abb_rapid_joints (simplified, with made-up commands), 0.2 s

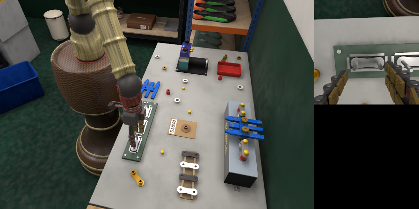R joints 52 20 34 88 0 37 -49, 388 -452 881, 1 0 -100, 5 100 0, 67. Torso joints 222. Base. Camera 562 -970 1623, -11 69 -72, 99 16 0
MoveAbsJ [51.8,19.9,34.4,87.6,0.4,37.4,-49.0], v10, fine, tool0;
g_MoveTo 67.3;
Set_torso [221.9];
Set_base [0.0,0.0,0.0];

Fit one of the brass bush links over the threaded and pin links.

MoveAbsJ [52.6,20.7,32.7,85.5,0.4,40.6,-55.7], v150, fine, tool0;
g_MoveTo 86.3;
Set_base [0.0,0.1,0.0];
